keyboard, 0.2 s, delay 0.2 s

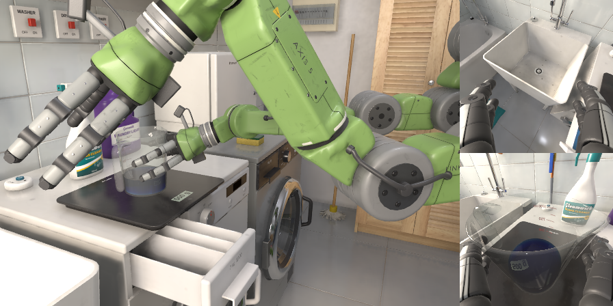R -201 262 820, -93 38 -2, -2 1 100, 126, tips 18 -84 140, 18 85 140, -18 85 140, -18 -85 140. L -182 102 381, -70 71 -4, -7 0 100, 126, tips 18 74 147, 18 -74 147, -18 -74 147, -18 74 147. Camera 1211, 0 29 96, 100 0 0

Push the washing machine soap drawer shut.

R> d3
